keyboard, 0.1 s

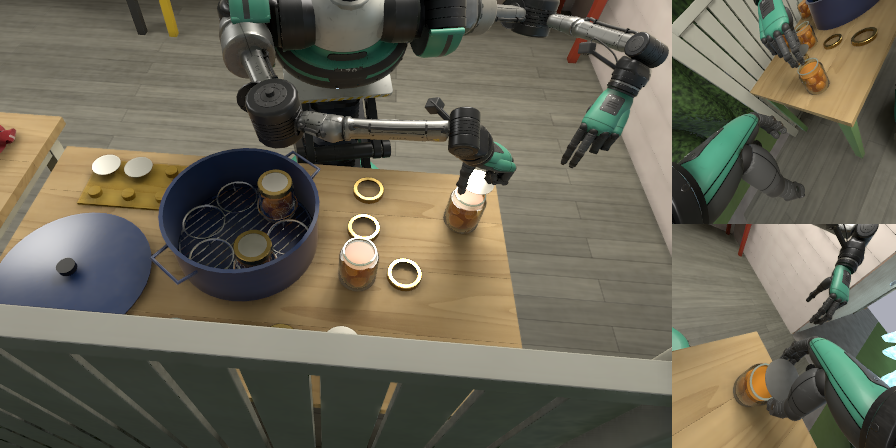R 305 712 633, 0 100 0, 88 0 48, 59, tips 15 10 124, 24 84 125, 6 83 125, -10 40 66, -21 39 59. L 548 714 739, -1 100 0, 59 0 81, 83, tips 15 2 124, 24 -96 126, 6 -95 125, -10 -41 66, -21 -39 60. Base. Camera 854, 2 81 59, 100 -2 0

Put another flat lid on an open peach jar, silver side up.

R> a1 f10 w2 x1
